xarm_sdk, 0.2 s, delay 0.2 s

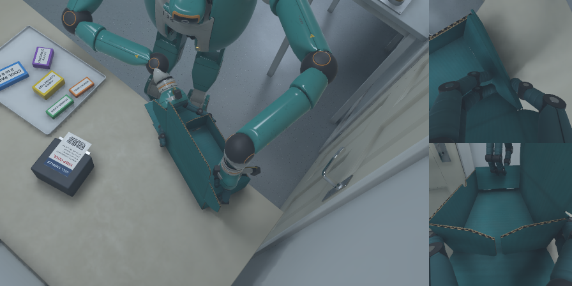R 454 158 888, 61 72 -34, 77 -64 2, 126, tips 0 -91 135, 12 89 137, -12 87 138. L 598 312 923, 10 3 -99, 92 37 11, 24, tips 0 24 143, 12 -19 144, -12 -15 143. Base. Camera 992 248 1963, -45 0 -89, -34 93 17
right.set_servo_cartesian([453.7, 157.9, 888.0, 175.9, -70.2, 54.3])
right.set_gripper_position(850)
right.move_thumb(0.0, -91.4, 134.9)
right.move_index(11.5, 88.6, 137.1)
right.move_middle(-11.5, 86.6, 138.3)
left.set_servo_cartesian([597.9, 312.3, 923.2, 173.9, 0.6, 111.5])
left.set_gripper_position(159)
left.move_thumb(0.0, 23.8, 143.4)
left.move_index(11.5, -19.0, 143.7)
left.move_middle(-11.5, -14.9, 142.8)
base.move(0.0, 0.0, 0.0)

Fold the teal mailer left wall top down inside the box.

right.set_servo_cartesian([459.6, 158.4, 889.1, 175.8, -70.2, 53.5])
right.move_thumb(0.0, -86.4, 137.9)
right.move_index(11.5, 87.7, 138.0)
right.move_middle(-11.5, 88.8, 136.8)
left.set_servo_cartesian([601.0, 310.9, 918.2, 165.6, 0.7, 112.1])
left.set_gripper_position(153)
left.move_thumb(0.0, 21.4, 143.7)
left.move_index(11.5, -21.1, 145.1)
left.move_middle(-11.5, -19.5, 144.9)
